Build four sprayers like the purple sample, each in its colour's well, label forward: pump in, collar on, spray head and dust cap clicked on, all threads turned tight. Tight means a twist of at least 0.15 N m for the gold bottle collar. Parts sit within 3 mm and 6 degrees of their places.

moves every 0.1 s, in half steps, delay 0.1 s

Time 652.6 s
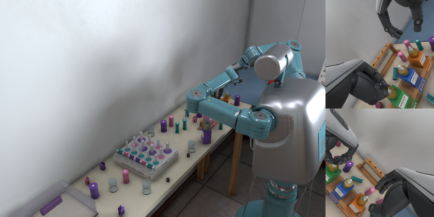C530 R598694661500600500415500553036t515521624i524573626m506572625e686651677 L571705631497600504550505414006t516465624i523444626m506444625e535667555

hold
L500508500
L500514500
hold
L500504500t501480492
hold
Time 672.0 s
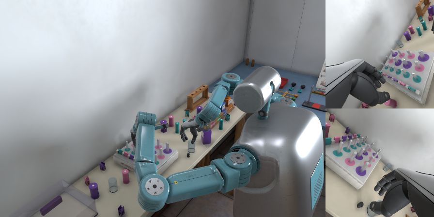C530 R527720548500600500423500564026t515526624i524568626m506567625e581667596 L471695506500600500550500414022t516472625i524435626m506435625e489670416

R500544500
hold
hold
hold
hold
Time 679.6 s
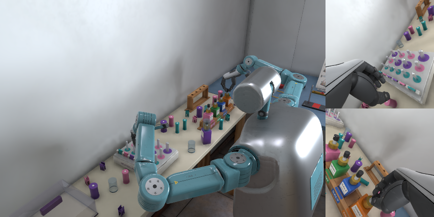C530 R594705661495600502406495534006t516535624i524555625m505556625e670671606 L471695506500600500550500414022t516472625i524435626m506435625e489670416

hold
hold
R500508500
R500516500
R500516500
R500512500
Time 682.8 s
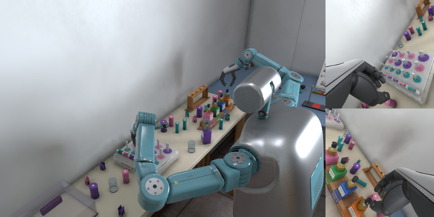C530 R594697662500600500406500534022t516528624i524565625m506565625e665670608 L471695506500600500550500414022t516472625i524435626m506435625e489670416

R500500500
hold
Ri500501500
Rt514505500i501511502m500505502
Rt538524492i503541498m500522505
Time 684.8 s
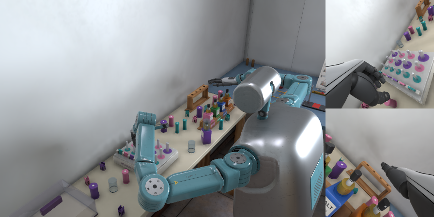C530 R586715666469593522423462552030t555604574i527644597m504653602e677672601 L471695506500600500550500414022t516472625i524435626m506435625e489670416

R487538499507504510500
R496524501
R498516501
R500514500
R500514500
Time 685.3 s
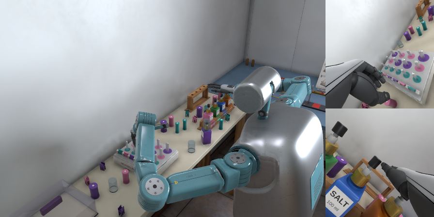C530 R583724666462588529430452553030t555604574i527643597m504653602e676673602 L471695506500600500550500414022t516472625i524435626m506435625e489670416

R501520502
R501524502
R503528505
R504532507
R505534511498500501500
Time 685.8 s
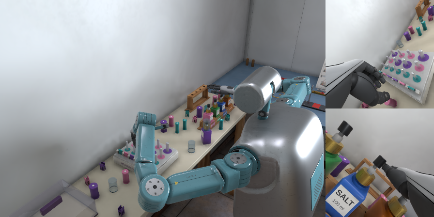C530 R582726665463588529429453552030t555604574i527644597m504653602e675674602 L471694505500600500550500414022t516472625i524435626m506435625e489670416

hold
hold
R499506506500500500500
hold
hold
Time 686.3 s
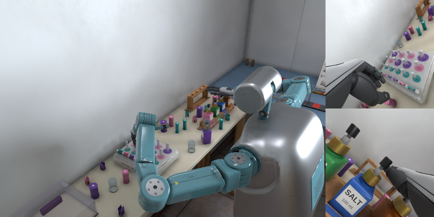C530 R581727661465590527426456552030t556604574i527643597m504653602e675673602 L471695505500600500550500414022t516472625i524435626m506435625e489670416

hold
hold
L500502500
hold
R504494502
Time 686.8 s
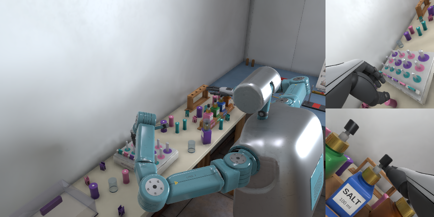C530 R581727664463589528428454552030t556604574i527643597m504653602e675674602 L471695505500600500550500414022t516472625i524435626m506435625e489670416

R503482501497502502500
R501468497495502503500
R499454498
R499450498
R494454492500500500500
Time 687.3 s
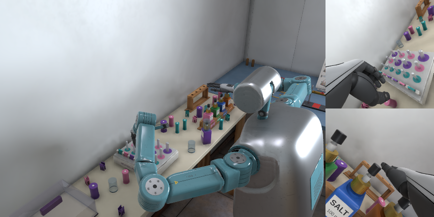C530 R582720665462588528430453554030t556604574i527643597m504653602e677673601 L471695506500600500550500414022t516472625i524435626m506435625e489670416

R485464481
R471478467
R462490453
R460500450
R464510457
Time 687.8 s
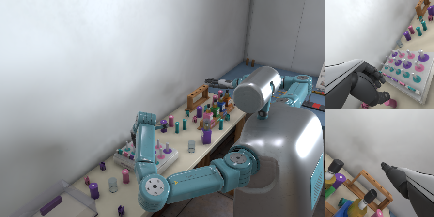C530 R577712658462588528430453554030t556604574i527643597m504653602e677672601 L471695506500600500550500414022t516472625i524435626m506435625e489670416

R476526471
R489538483
R497544492
R499540498
R500524500
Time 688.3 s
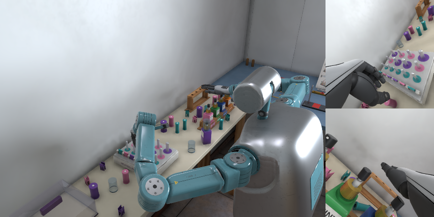C530 R571719651462588528430453554030t556604574i527643597m504653602e674673603 L471695506500600500550500414022t516472625i524435626m506435625e489670416

hold
hold
R500500500
R501502502
R502508503
R502512503
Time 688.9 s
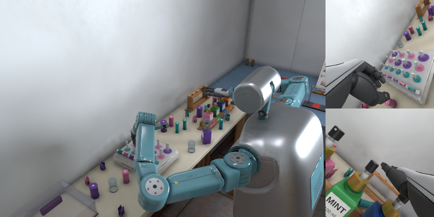C530 R571722651462588528430453554030t556604574i527643597m504653602e674674603 L471695506500600500550500414022t516472625i524435626m506435625e489670416

R501514502
R500512500
R500512500
R500516500500500500500
R500520500
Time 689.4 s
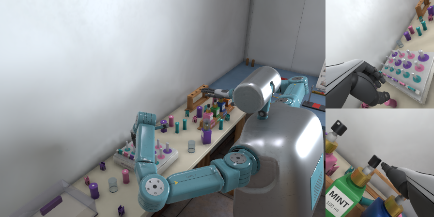C530 R572724651462588528430453553030t556604574i527643597m504653602e673674603 L471695505500600500550500414022t516472625i524435626m506435625e489670416

R500522500
R501522502
R501522502
R499516503
hold
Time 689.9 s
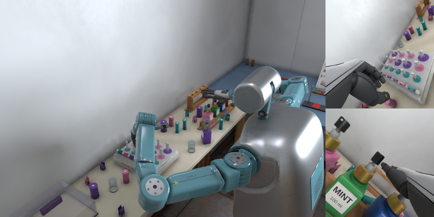C530 R572726651463589528429454553030t556604574i527643597m504653602e673674604 L471695505500600500550500414022t516472625i524435626m506435625e489670416

hold
R499496503
R499476503
R499454503
R500438500
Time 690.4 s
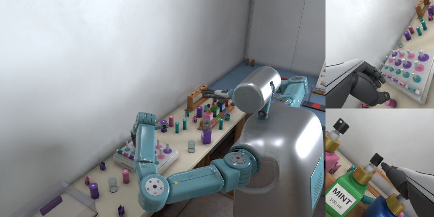C530 R572725651463589527429454554030t556604574i527643597m504653602e673674603 L471695506500600500550500414022t516472625i524435626m506435625e489670416

R492446488
R484458479
R471474464
R462486451
R459500446
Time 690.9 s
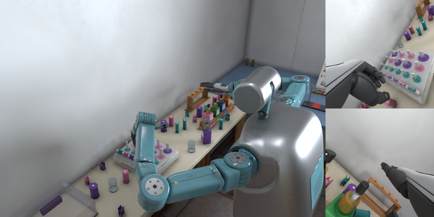C530 R568713647462588528430453553030t556604574i527643597m504653602e674673603 L471695506500600500550500414022t516472625i524435626m506435625e489670416

R462510451
R473526467
R486536483
R496540493
R499540498
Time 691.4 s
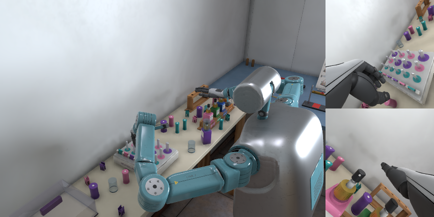C530 R560717637462588528430453553030t556604574i527643597m504653602e668675606 L471695506500600500550500414022t516472625i524435626m506435625e489670416

R500532500
R500522500
R500516500
R500514500
R500512500
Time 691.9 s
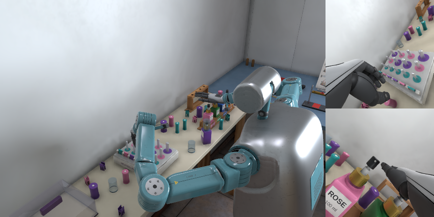C530 R560724636462588528430453553030t556604574i527643597m504653602e667677607 L471695506500600500550500414022t516472625i524435626m506435625e489670416

R500514500
R500518500
R500520500
R500522500
R500522500
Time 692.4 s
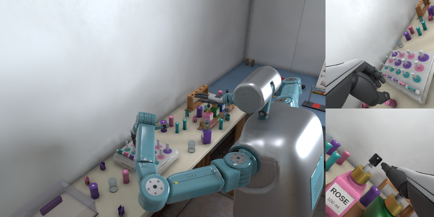C530 R560725636462588528430453553030t556604574i527643597m504653602e667677607 L471695505500600500550500414022t516472625i524435626m506435625e489670416

hold
hold
hold
R500496500
R500476500
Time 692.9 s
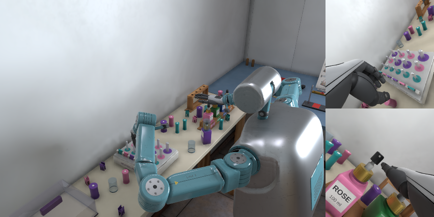C530 R560726636463589528429454553030t556604574i527643597m504653602e667677607 L471695505500600500550500414022t516472625i524435626m506435625e489670416

R498454501
R499442498
R493448490
R483458478
R470474462e476498514
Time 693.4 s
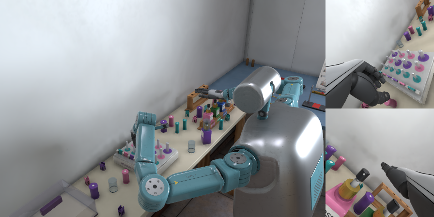C530 R560716635462588528430453553030t556604574i527643597m504653602e668675606 L471695505500600500550500414022t516472625i524435626m506435625e489670416

R460486450
R457498447
R461512452
R473526467
R486536483
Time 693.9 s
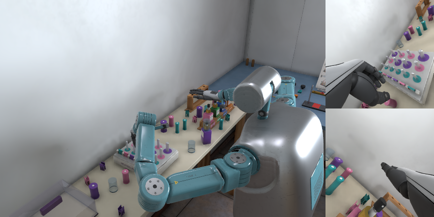C530 R551713624462588528430453553030t556604574i527643597m504653602e658677611 L471695506500600500550500414022t516472625i524435626m506435625e489670416

R496540493
R499538498
R500530500
R500524500
R500516500
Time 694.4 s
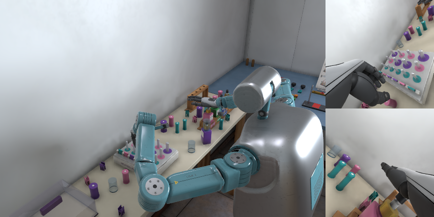C530 R549722621462588528430453553030t556604574i527643597m504653602e655681612 L471695506500600500550500414022t516472625i524435626m506435625e489670416

R500514500
R500512500
R500514500
R500516500
R500518500
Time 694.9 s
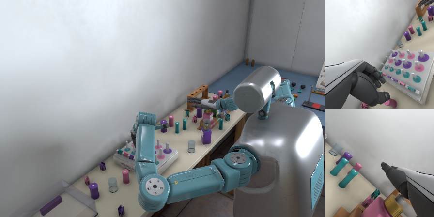C530 R549725621462588528430453553030t556604574i527643597m504653602e655682612 L471695505500600500550500414022t516472625i524435626m506435625e489670416

R500520500
R500522500
hold
hold
R500490500
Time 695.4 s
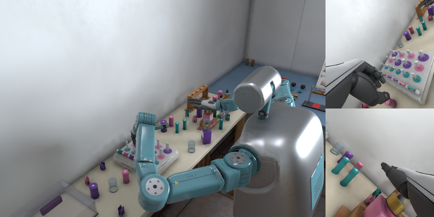C530 R549726621462588528429453553030t556604574i527643597m504653602e655682612 L471695505500600500550500414022t516472625i524435626m506435625e489670416

R499466498
R495448489e499480503
R493450471500498500500
R483468442496490493500
R472486415491484487500
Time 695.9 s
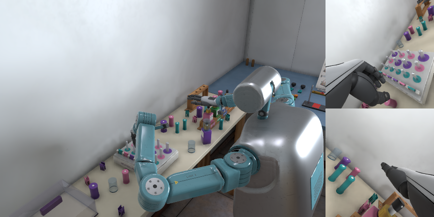C530 R548718618462589527429454553030t556604574i527643597m504653602e654679612 L471695505499600500550500414022t516472625i524435626m506435625e489670416

R468494401488478482500
R466494398487474477500
R466494398487472473500e418482514
R466494398487470473500
R466494398488470472500
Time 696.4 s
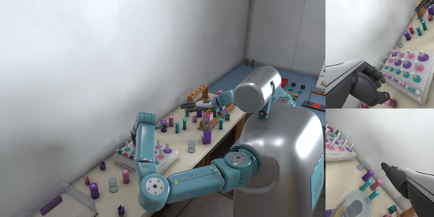C530 R541716593475596512413473541030t556604574i527643597m504653602e637678615 L471695506499600500550500414022t516472625i524435626m506435625e489670416

R468494397490472473500
R468496401492476477500
R471496409495480482500e407480480
R478498431497486488500
R486498457498494494500
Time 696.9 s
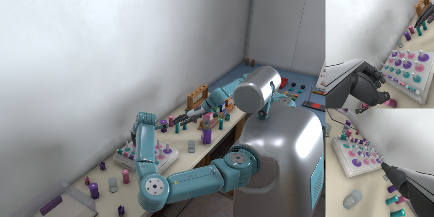C530 R533715566496600501402496520030t556604574i527643597m504653602e611673613 L471695506500600500550500414022t516472625i524435626m506435625e489670416

R495500482498498497500
hold
hold
hold
hold
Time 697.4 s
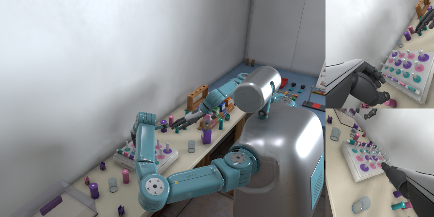C530 R532714560500600499401500517030t556604574i527643597m504653602e605672611 L471695506500600500550500414022t516472625i524435626m506435625e489670416

Rt511492505i499495506m500498503
Rt523467521i498485516m501487512
Rt514437539i498476521m502472520
Rt480414546i498469521m502460520
Rt442412531
Rt449441513i499485507m500480504
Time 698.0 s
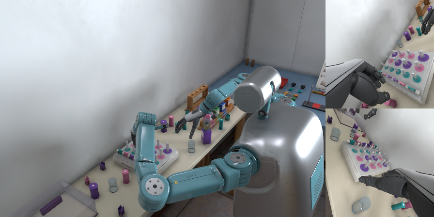C530 R532714560500600499401500517069t564533618i525615620m506619623e605672611 L471695506500600500550500414022t516472625i524435626m506435625e489670416

Rt465468499m500492501
Rt485488497
Rt492498499i500498501m500498500
R500508500t496509501i500490501m500493500
R501522502t499515501i500485501m500488500
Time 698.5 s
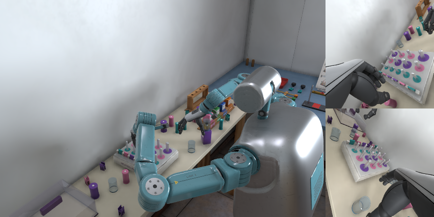C530 R532714560500600499401500517096t516489623i524605624m506606625e605672611 L471695506500600500550500414022t516472625i524435626m506435625e489670416

R502530503t500514500i500487500m500488500
R502530503t500511500i500490500m500488500
R502520503t500511500i500488500m500488500
Rt500507500i500494500m500488500
R500502500t500506500i500496500m500494500
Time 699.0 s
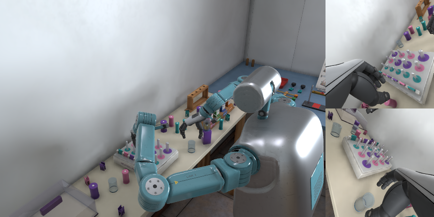C530 R532721561500600499401500517061t515509624i524584626m506587625e606676611 L471695506500600500550500414022t516472625i524435626m506435625e489670416

Rt500504500i500497500m500495500
Rt500502500i500498500m500499500
R499508498t500499500i500499500
R499530496t500503500i500498500m500498500
R498550494t500512499i499494500m500494499
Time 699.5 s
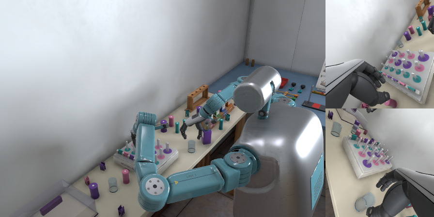C530 R532722561500600499401500517053t515513624i524581625m506582625e606676611 L471695506500600500550500414022t516472625i524435626m506435625e489670416

R499554496502500499500t500501500i500499500m500499500
R501542497m501500500
R500522500
Re501496502
hold
